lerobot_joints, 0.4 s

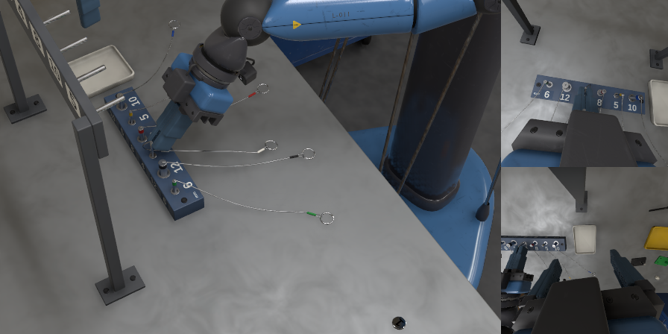R joints 6 20 94 0 -114 -6, 541 -267 178, 0 0 -100, 0 -100 0, 94. L joints -37 9 77 -21 -52 33, 545 -59 53, 62 -12 -77, -20 -98 -1, 3. Torso joints 832. Camera 957 575 1000, -40 -44 -80, -75 66 2
{"right_j1.pos": 6.3, "right_j2.pos": 19.9, "right_j3.pos": 93.8, "right_j4.pos": 0.0, "right_j5.pos": -113.7, "right_j6.pos": -6.3, "right_grip.pos": 100, "left_j1.pos": -37.2, "left_j2.pos": 9.2, "left_j3.pos": 77.0, "left_j4.pos": -21.1, "left_j5.pos": -51.8, "left_j6.pos": 33.3, "left_grip.pos": 3, "t1.pos": 831.6}

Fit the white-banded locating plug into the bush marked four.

{"right_j1.pos": 6.3, "right_j2.pos": 19.9, "right_j3.pos": 93.8, "right_j4.pos": 0.0, "right_j5.pos": -113.7, "right_j6.pos": -6.3, "right_grip.pos": 100, "left_j1.pos": -37.2, "left_j2.pos": 9.5, "left_j3.pos": 75.3, "left_j4.pos": -21.4, "left_j5.pos": -50.5, "left_j6.pos": 33.9, "left_grip.pos": 0, "t1.pos": 831.5}
